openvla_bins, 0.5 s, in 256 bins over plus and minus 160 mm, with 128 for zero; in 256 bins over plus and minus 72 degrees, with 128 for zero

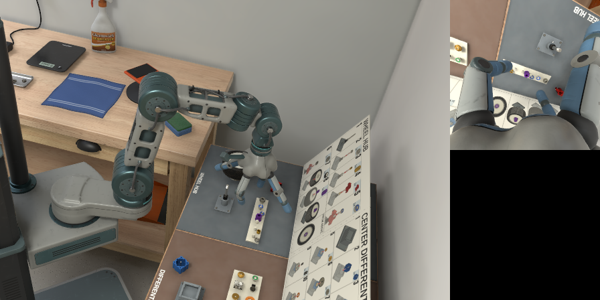R 77 122 1466, -13 76 63, 60 -45 66, 76, tips 0 -46 158, 125 0 138, 0 49 158, -124 0 138. Base. Camera 1143, 12 -77 -63

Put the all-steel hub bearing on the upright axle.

139 154 112 125 143 140 49 128 144 128 128 128 128 128 113 128 128 128 128 128 128 128
